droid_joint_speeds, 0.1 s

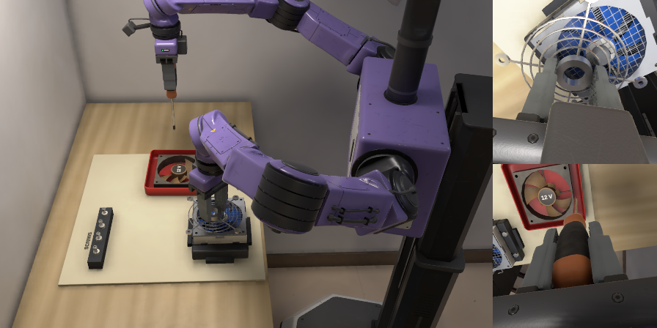R joints 115 16 82 59 -23 -127 -105, 586 -95 264, -1 1 -100, 24 -97 -1, 30. L joints 139 44 46 122 -41 -83 54, 414 174 116, 0 1 -100, -51 -86 -1, 37. Torso joints 712. Camera 196 991 948, 14 -76 -64, -98 -19 2

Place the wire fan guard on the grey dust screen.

[0.00, -0.01, 0.00, -0.01, 0.00, 0.00, 0.00, 0.78, -0.08, -0.09, 0.00, 0.01, -0.09, 0.12, 0.05, 0.67, 0.000]
